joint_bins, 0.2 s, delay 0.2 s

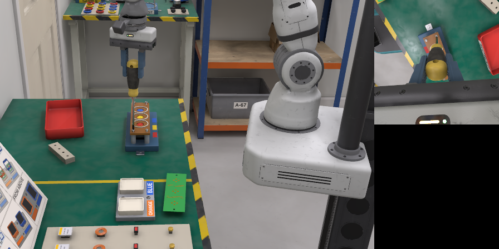R joints -11 11 117 0 51 102, 483 79 232, 1 0 -100, 100 -2 1, 31. Torso joints 500. Base. Camera 135 1241 691, 15 -88 -45, -98 -19 4

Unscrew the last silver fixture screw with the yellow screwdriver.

128 128 128 128 128 128 0 128 128 128 128
